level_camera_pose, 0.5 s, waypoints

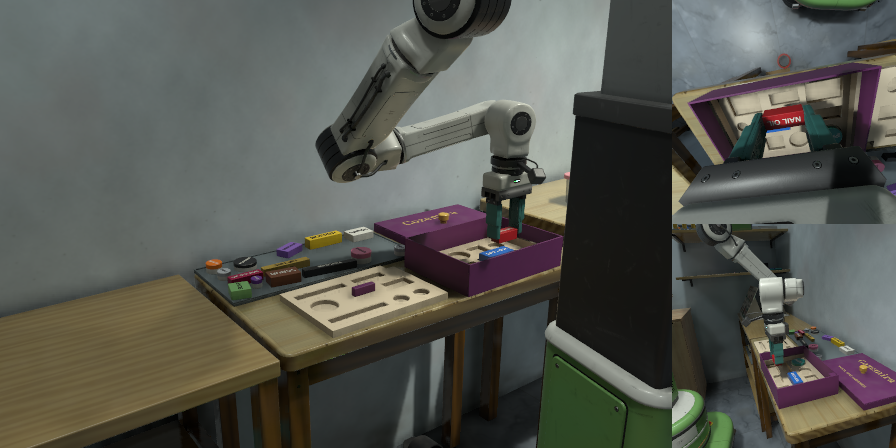R 338 433 1250, 0 100 0, -84 0 -55, 53. Base. Camera 535, -1 31 95, 100 2 0
R584608563500600500416500445053 B500500500

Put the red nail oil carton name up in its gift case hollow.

R584615562501600500416500445050
